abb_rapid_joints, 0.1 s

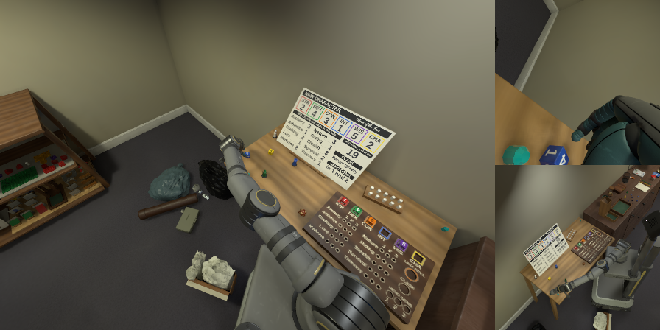R joints -61 89 -61 34 29 41 12, 585 387 790, 23 -40 -89, 87 50 0, 20, tips 12 17 104, 13 62 105, 5 36 63. Torso joints 519. Base. Camera 11 183 1483, 58 19 -80, 31 -95 0
MoveAbsJ [-61.3,88.9,-60.8,34.0,29.4,40.7,11.6], vmax, fine, tool0;
g_MoveTo 19.8;
Set_thumb [12.3,16.9,104.2];
Set_index [12.8,62.3,105.4];
Set_middle [5.3,36.1,62.5];
Set_torso [519.0];
Set_base [0.0,0.0,0.0];

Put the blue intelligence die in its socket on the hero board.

MoveAbsJ [-60.9,89.2,-60.9,33.2,29.4,40.9,11.9], vmax, fine, tool0;
g_MoveTo 19.2;
Set_thumb [12.4,16.9,104.2];
Set_index [12.5,61.7,105.4];
Set_middle [5.4,36.2,61.9];
